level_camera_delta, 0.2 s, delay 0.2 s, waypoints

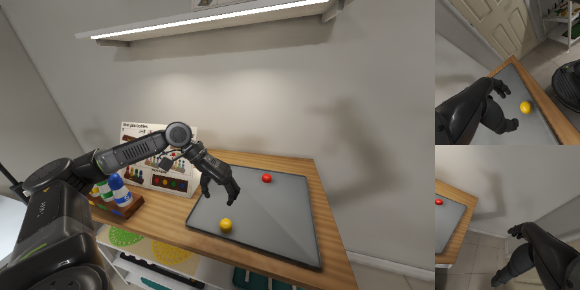R 374 104 113, 0 100 0, 64 0 77, 96, tips 15 -12 123, 21 106 124, 4 106 125, -13 107 122, -28 104 102. L -24 369 338, -1 100 0, -95 -1 32, 56, tips 14 -11 124, 24 -82 125, 6 -82 125, -10 -40 66, -21 -39 60. Base. Camera 511, -4 49 87, 100 7 0

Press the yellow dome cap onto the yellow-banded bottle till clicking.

R500500500500500500500t500500500 L519551494500505499501t500501500i500500500m500500500r500500500l500500500 B500500500
